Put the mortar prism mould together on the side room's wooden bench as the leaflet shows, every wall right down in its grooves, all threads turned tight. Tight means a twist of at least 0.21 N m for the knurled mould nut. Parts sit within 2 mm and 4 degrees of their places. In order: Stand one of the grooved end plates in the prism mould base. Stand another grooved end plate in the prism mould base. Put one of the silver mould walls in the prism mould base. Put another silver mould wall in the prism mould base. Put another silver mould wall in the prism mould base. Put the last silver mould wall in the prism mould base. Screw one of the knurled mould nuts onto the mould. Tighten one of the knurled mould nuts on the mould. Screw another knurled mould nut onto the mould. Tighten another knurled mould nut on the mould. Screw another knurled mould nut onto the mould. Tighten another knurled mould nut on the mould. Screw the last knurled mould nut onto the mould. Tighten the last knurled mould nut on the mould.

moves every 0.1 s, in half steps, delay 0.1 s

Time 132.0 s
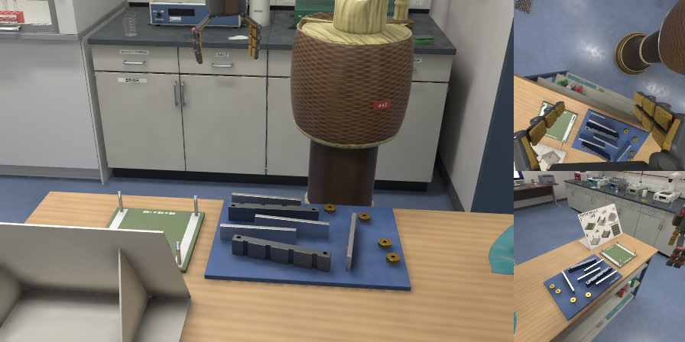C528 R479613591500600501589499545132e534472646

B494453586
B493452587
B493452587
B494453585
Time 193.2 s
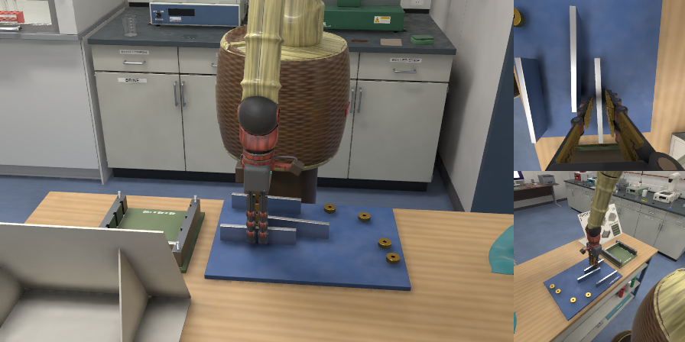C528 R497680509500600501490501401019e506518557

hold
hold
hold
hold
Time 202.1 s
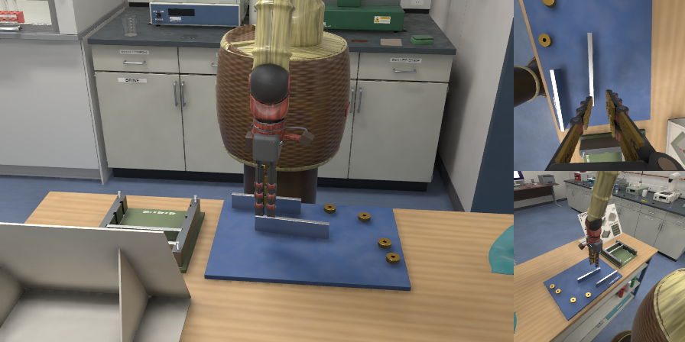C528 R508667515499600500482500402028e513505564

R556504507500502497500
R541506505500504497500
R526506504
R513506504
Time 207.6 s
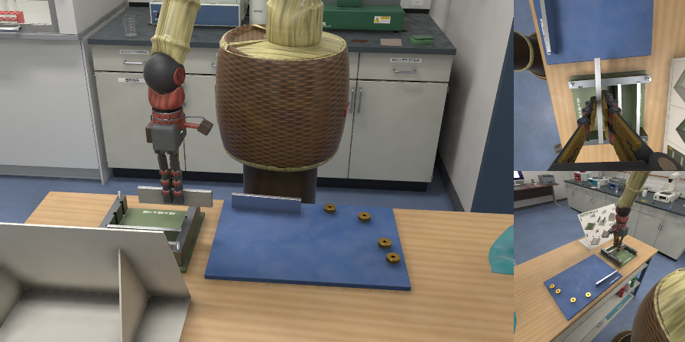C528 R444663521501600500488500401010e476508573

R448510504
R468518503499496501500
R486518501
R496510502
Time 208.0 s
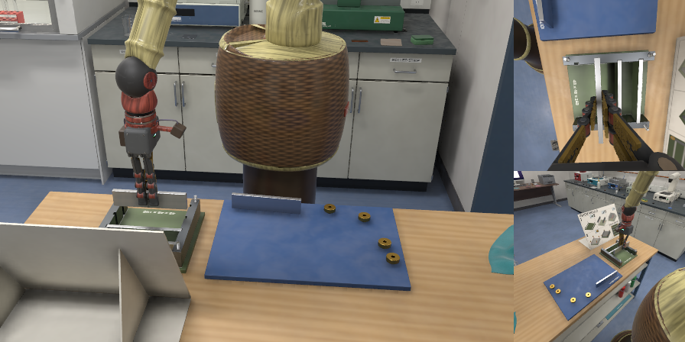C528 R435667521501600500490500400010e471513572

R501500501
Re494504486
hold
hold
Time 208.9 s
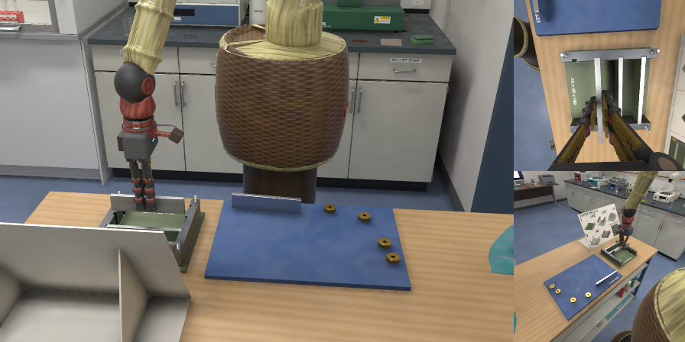C528 R435669521500600500491500400010e470514572

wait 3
R506494500
hold
hold
R504492501
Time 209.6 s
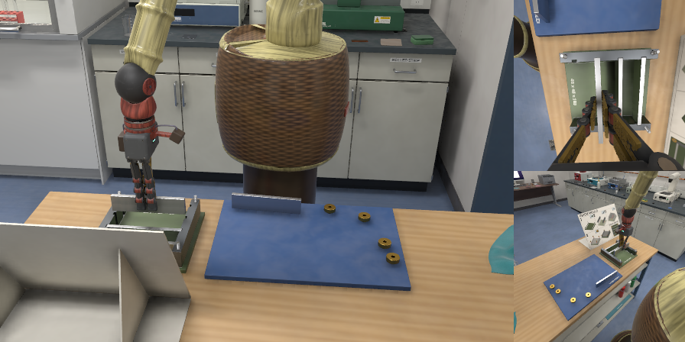C528 R436669521500600500491500400010e470514572

hold
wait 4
R501498501
R501502501
R503504503
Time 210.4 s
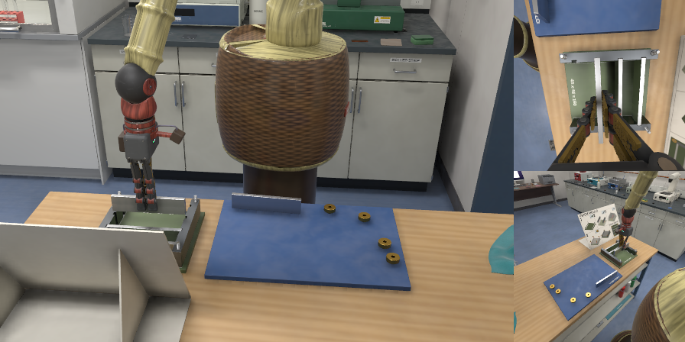C528 R436670521500600500491500400010e470514571

R503500500
R503500500
R503500503
R503502503
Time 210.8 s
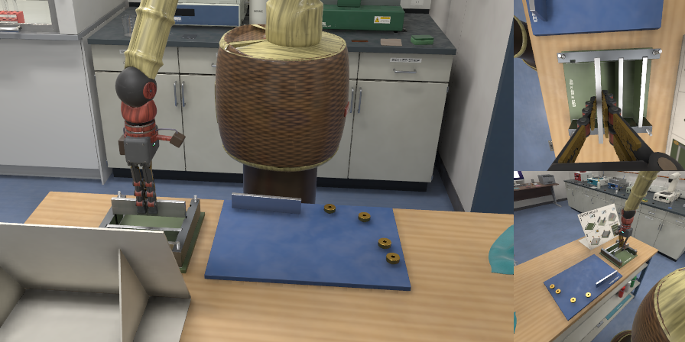C528 R436671521500600500491500400010e470516571

R503502503
hold
R501496501501500501500
hold
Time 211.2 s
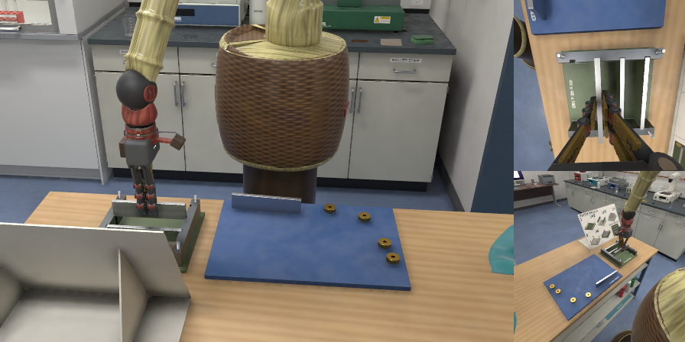C528 R436672521500600500491500400010e470516570

R503494500500500500500
hold
hold
R501502501
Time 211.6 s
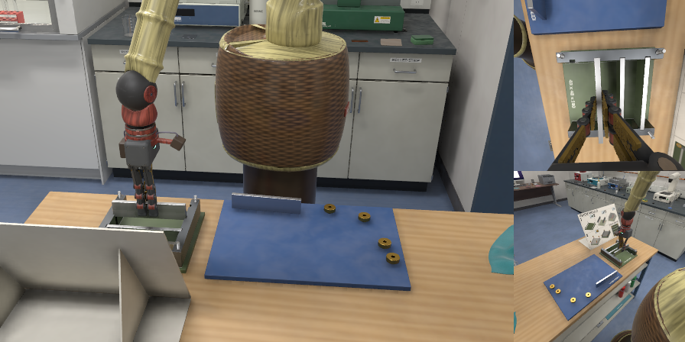C528 R436673521500600500491500400010e470517570

R501514501
R503522503
R501522501
R503518503
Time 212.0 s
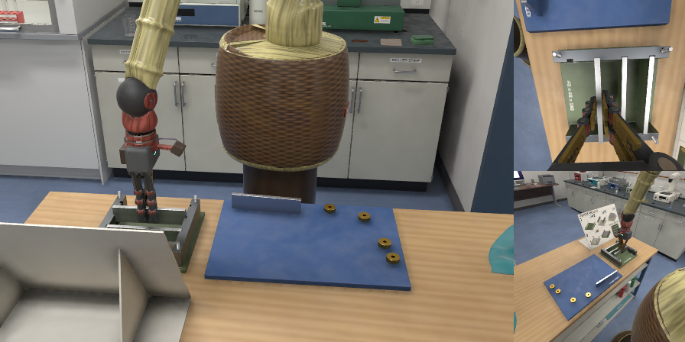C528 R436679521501600501491501400010e469521569

R504514501
R503508500
R501508501500500500514
R501504501
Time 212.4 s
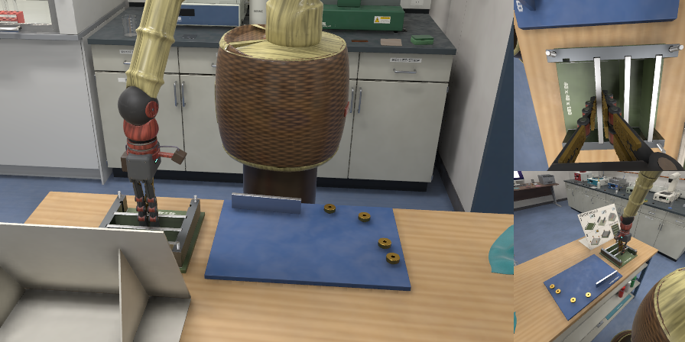C528 R436681521500600500491500400010e468523568

hold
hold
hold
hold
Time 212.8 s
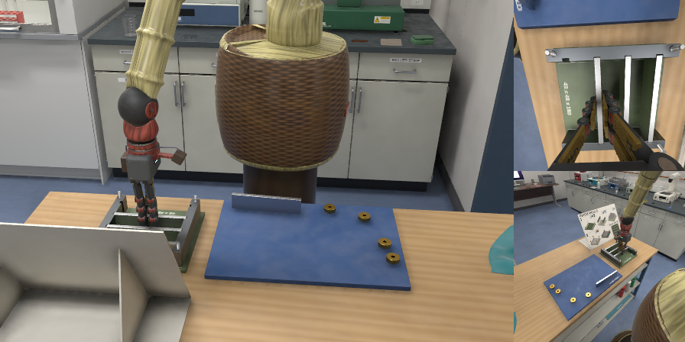C528 R436681521500600500491500400011e468524568

hold
hold
hold
hold
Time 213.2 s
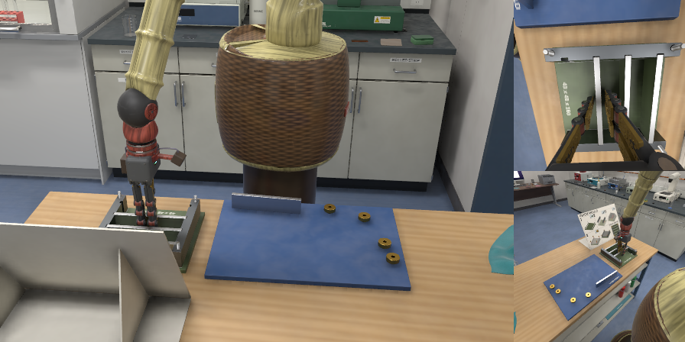C528 R436682521501600500491500400024e468524568

hold
hold
R501484501500500500504
R503466503
R506438503
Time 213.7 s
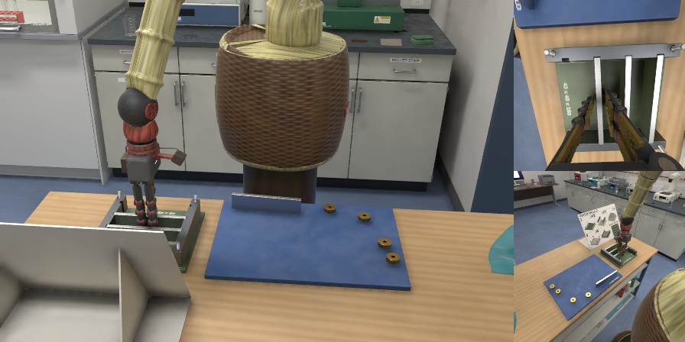C528 R436680521501600500491501400024e468522569

R519424506
R552432514
R585458525500502500500
R604482531
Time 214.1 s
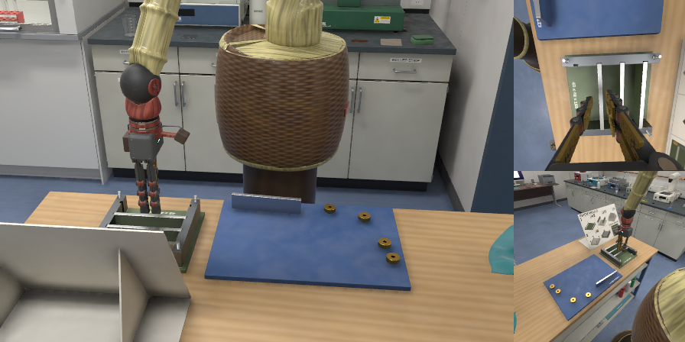C528 R443667523500600500490500400028e476509572

R608494532501502499500
R608498532501504499500
R607498531
R607498534501502499500
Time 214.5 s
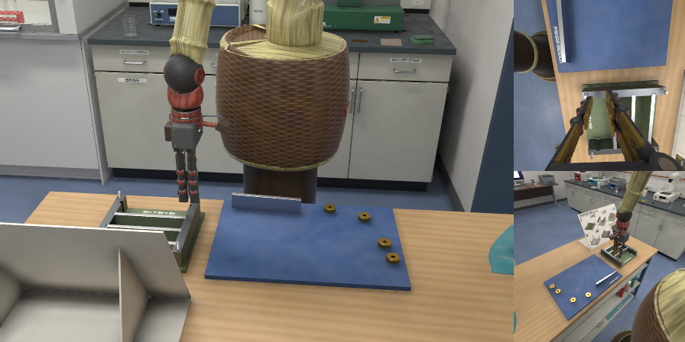C528 R467666530500600500488500401028e488503573

R605498532501502499500
R601498531
R595500529500502500500
R581502527
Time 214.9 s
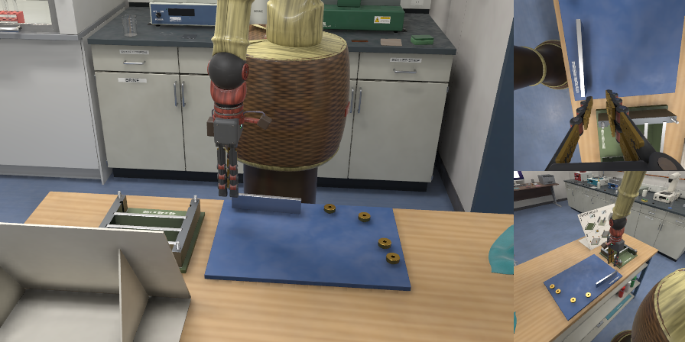C528 R486666536499600500487500401028e500499573

R569502522500504497500
R553504518
R540506515
R523508510
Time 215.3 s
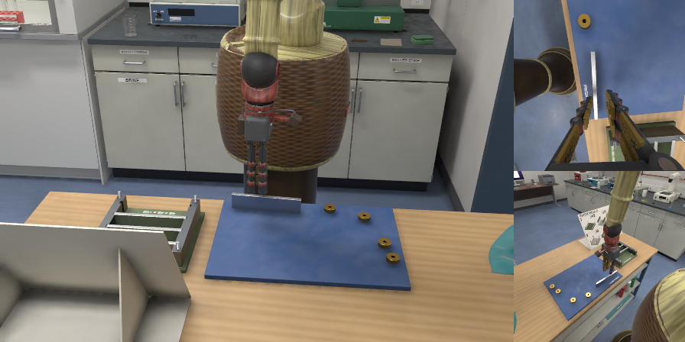C528 R501668541500600501485501401028e507499572

R512506505
R503502503500502500500
hold
R500496503
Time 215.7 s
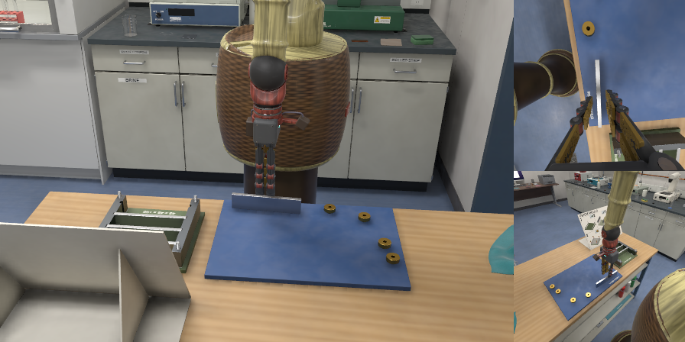C528 R502669541500600501484501401028e508500572

hold
hold
hold
R496498502
hold
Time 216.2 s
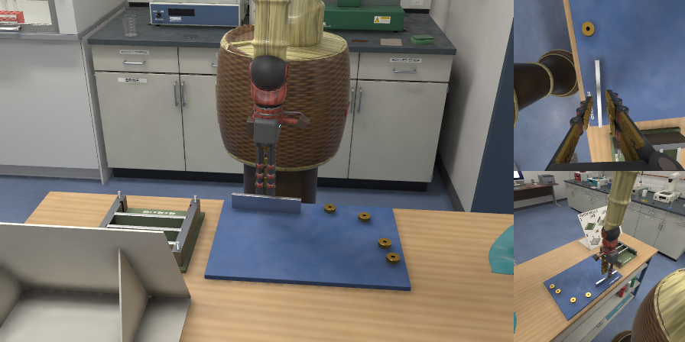C528 R502669541500600501484501401028e508500572

Re492498488
hold
hold
R499498504
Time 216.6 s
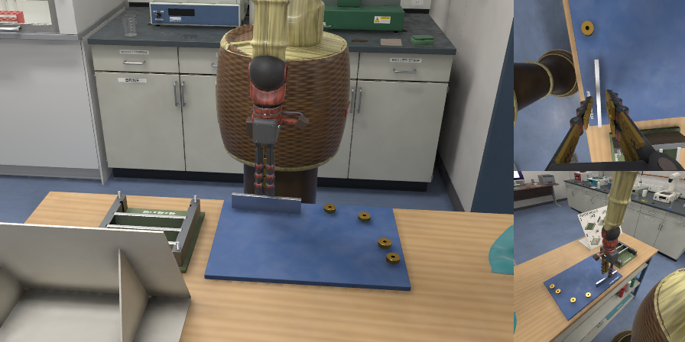C528 R502669541500600501484501401028e508500571

hold
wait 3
R499506504
R500518506
R500532506
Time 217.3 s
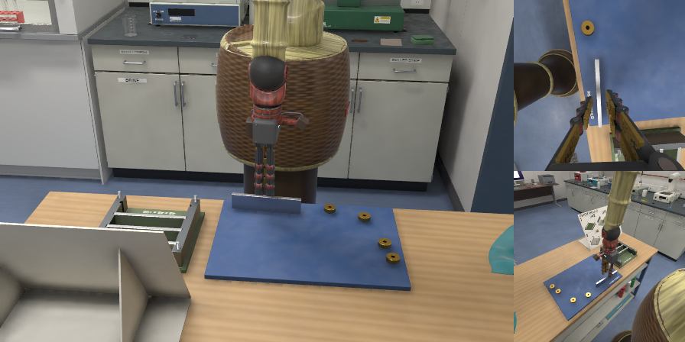C528 R502670542500600501484501401028e508501570

R499538501
R499536501
R499528501
R500516503
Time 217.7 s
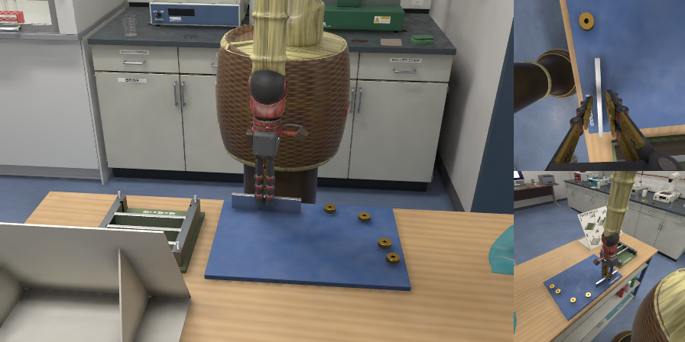C528 R502678542500600501484501401028e507508566

R500508503
hold
hold
R499498501499500499472
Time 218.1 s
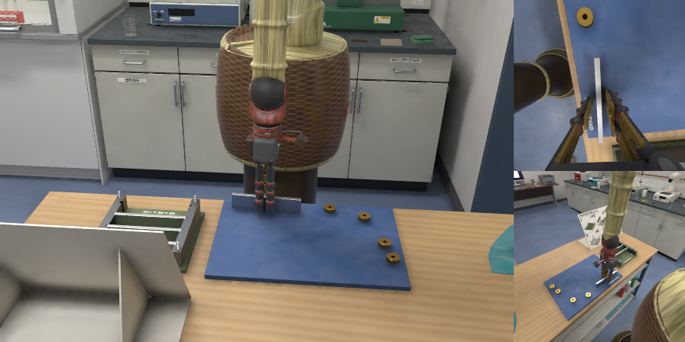C528 R502680542500600501484501401028e507509565

hold
hold
hold
R499496504
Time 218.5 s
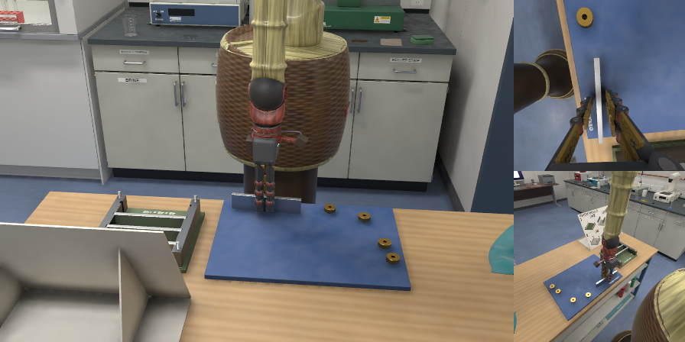C528 R502681541500600500484500401027e507509565

hold
hold
hold
hold
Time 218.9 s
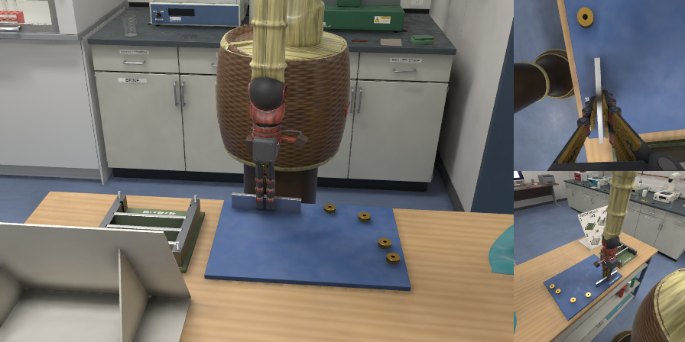C528 R502680542500600500484500401010e507509565

hold
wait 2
R499484501
R499468501
R497436500
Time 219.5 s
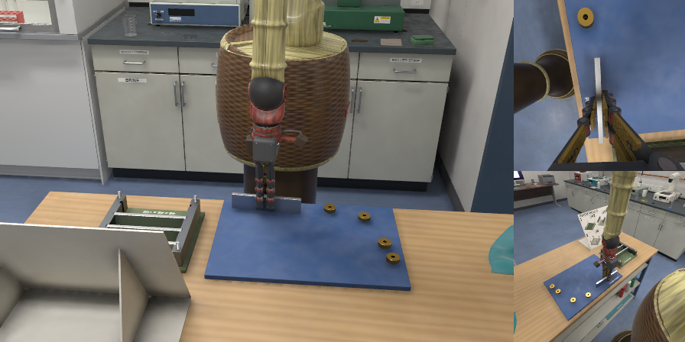C528 R502678542500600500484500401010e507507566

R489414501
R454418497500498500500
R419444495
R395470489500498500500
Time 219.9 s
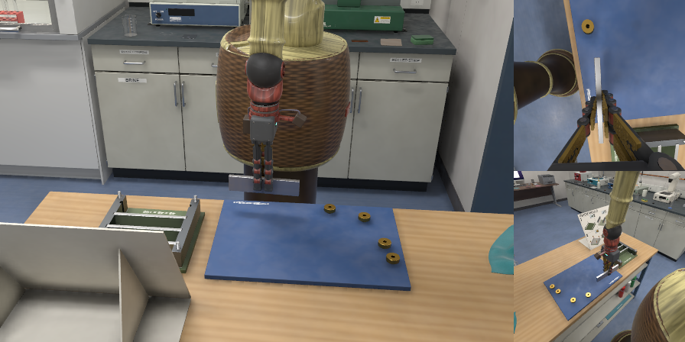C528 R494664541500600500485500401010e503496575

R387486485500498500500
R389494487
R390494488500498503500
R389494489
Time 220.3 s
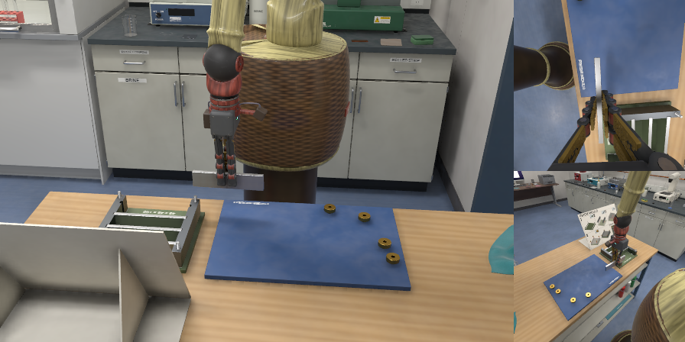C528 R474663538502600501486501401010e489498577

R390494491499498501500
R393492490499496501500
R400494489
R414496491500498503500
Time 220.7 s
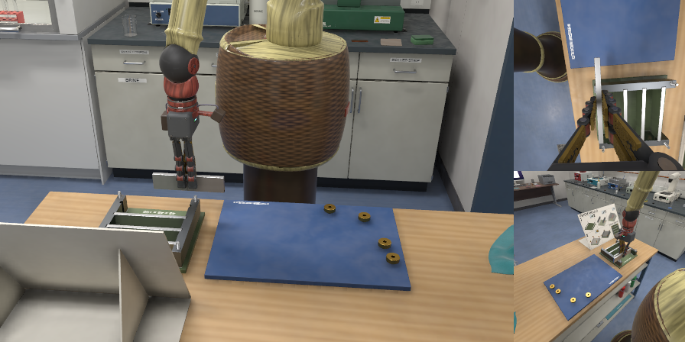C528 R451663536501600500489501401010e477502578

R430500491500498503500
R452510494
R469518496499498501500
R486518501499498501500
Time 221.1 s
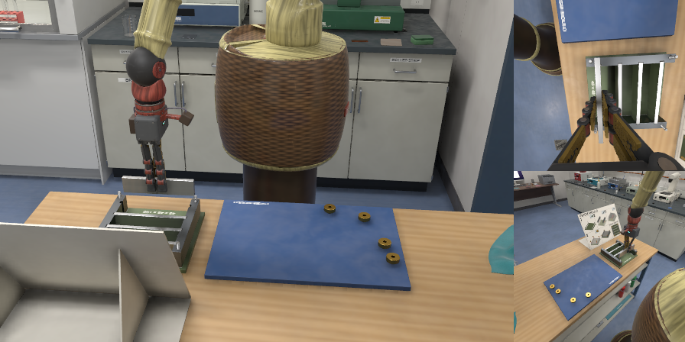C528 R437666534501600501490501401010e470508578

R496510502
hold
R503494500
hold
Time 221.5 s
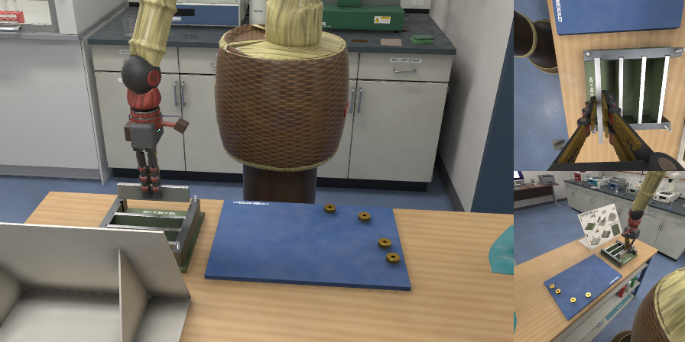C528 R436669534501600500491500400010e469509577

hold
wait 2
R504494501
R506494500
hold
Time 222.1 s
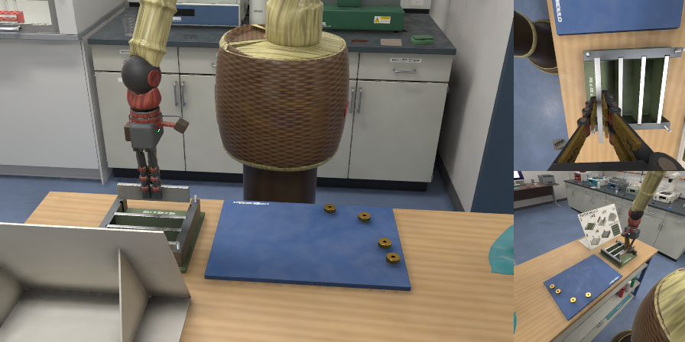C528 R437669534501600500491500400010e469509577

hold
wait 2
R503492503
hold
hold
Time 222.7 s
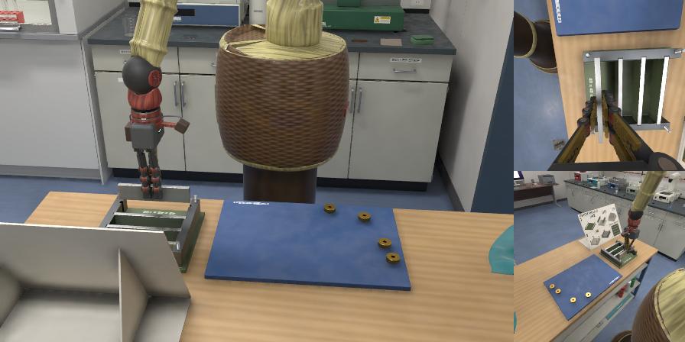C528 R437669533501600500491500400010e470509577

hold
R501498501
R501502501
R503502503
R504500501
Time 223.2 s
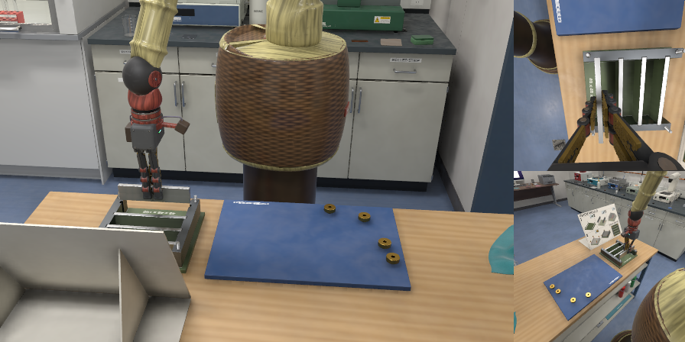C528 R437670534501600500491500400010e469510576

R504500501
R501502501
R501504501
R501502501
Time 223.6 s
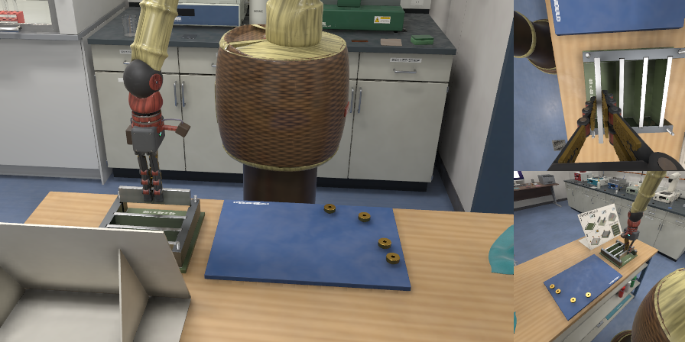C528 R437671534501600500491500400010e469511576

hold
hold
R503494503
hold
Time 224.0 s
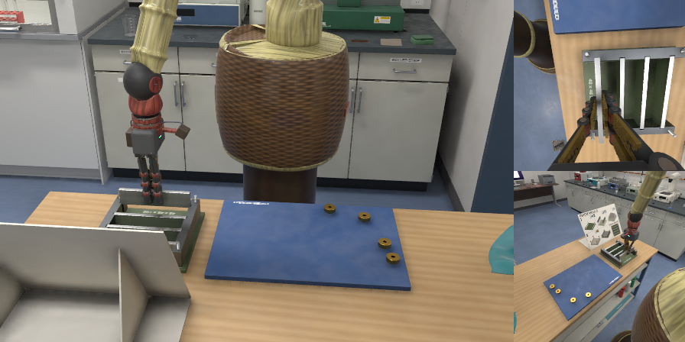C528 R437672534501600500491500400010e469512576

hold
hold
R501504501
R501514501
R504522501
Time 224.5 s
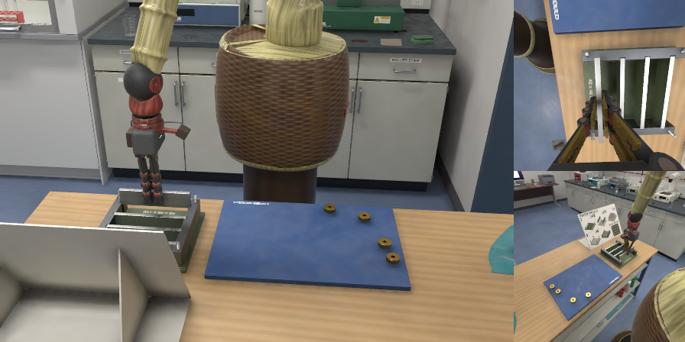C528 R437674534501600500491500400010e468514575

R504522501
R503520503
R501514501
R501510501
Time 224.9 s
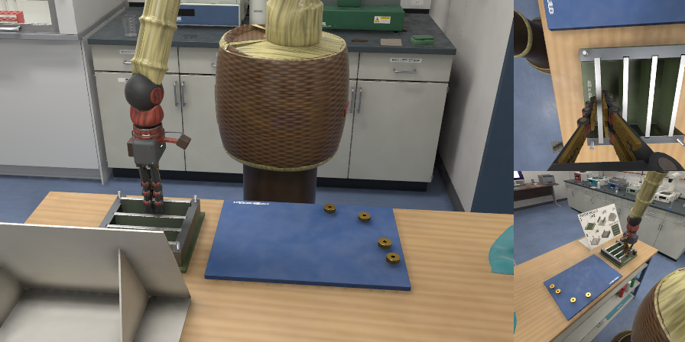C528 R437680534501600500491500400010e467518573

R501508501500500500514
R501502501
hold
hold
